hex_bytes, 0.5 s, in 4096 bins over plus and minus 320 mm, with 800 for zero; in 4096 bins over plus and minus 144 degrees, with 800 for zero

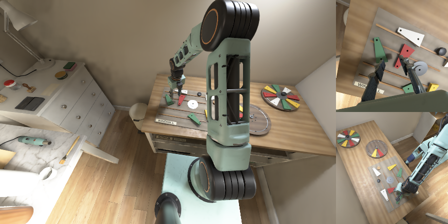R 57 636 557, 3 100 9, 88 -6 47, 51. Base. Camera 1507, 0 84 54, 100 0 0

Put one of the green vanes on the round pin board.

8C372886C7FF804849A22800800800
